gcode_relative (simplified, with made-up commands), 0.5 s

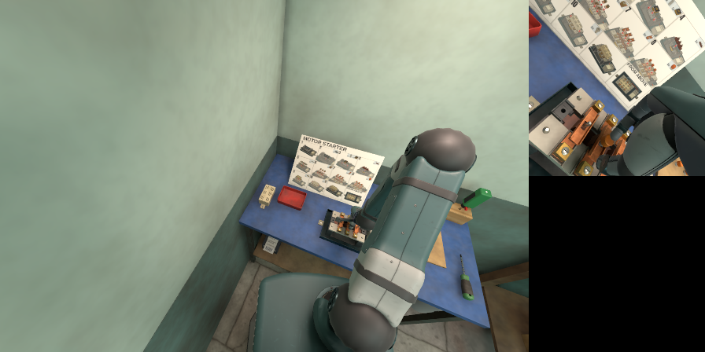R 443 -174 121, -11 -5 -99, 94 -32 -9, 13, tips 15 27 124, 15 66 125, 7 43 74. Base. Camera 14 180 957, 62 6 -78, 9 -100 0

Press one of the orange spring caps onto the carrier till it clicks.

G91 G1 X15.3 Y-26.3 Z37.8 A-0.6 B-0.6 C-1.8 S13.5
M100 (index) 0.1 0.7 0.7
